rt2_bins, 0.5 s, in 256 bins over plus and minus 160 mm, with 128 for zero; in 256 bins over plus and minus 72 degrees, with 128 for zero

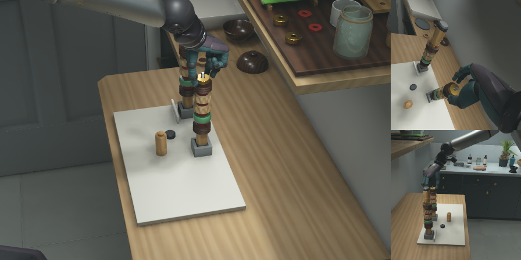R 647 150 236, 0 -2 -100, 49 87 -2, 40, tips 15 19 124, 23 75 125, 6 74 125, -10 41 66, -21 40 59. Base. Camera 815 -1092 1061, -12 78 -62, 99 15 1

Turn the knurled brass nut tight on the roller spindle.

0 128 128 128 129 128 169 149 128 128 128 128 128 128 128 128 128 128 128 128 128 128 128 128 128 128
